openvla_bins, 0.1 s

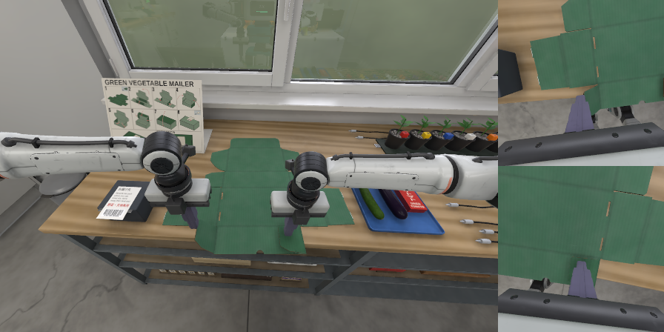R 116 192 540, -2 70 71, 100 1 2, 0. L -154 159 507, 0 70 71, 100 0 1, 0. Base. Head 0 45. Camera 539, 0 -71 -71

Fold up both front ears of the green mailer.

128 128 128 128 128 128 0 142 130 130 128 128 128 0 128 128 128 128 128
